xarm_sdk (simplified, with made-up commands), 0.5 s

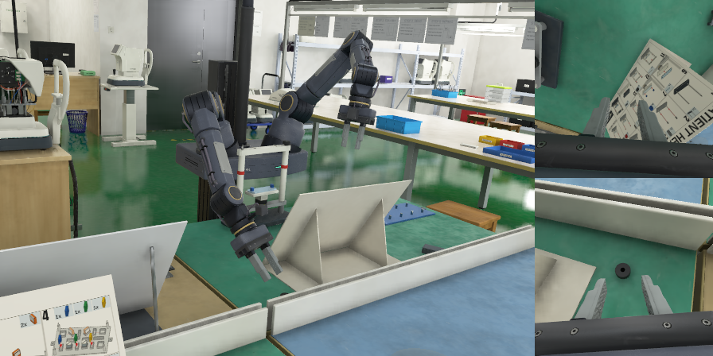R 731 -332 814, 65 28 -71, 40 -92 0, 46. L 512 96 1083, 9 -19 -98, 92 40 0, 36. Base. Camera 1701 -1028 1389, -80 54 -26, 54 84 7
right.set_servo_cartesian([731.0, -331.7, 813.7, 179.7, -44.7, 23.5])
right.set_gripper_position(355)
left.set_servo_cartesian([512.1, 96.5, 1082.9, 179.9, 12.1, 113.7])
left.set_gripper_position(280)
base.move(0.0, 0.0, 0.0)

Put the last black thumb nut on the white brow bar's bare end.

right.set_servo_cartesian([751.5, -320.9, 789.9, 179.8, -44.7, 23.5])
left.set_servo_cartesian([512.2, 96.3, 1082.9, 179.9, 12.1, 113.6])
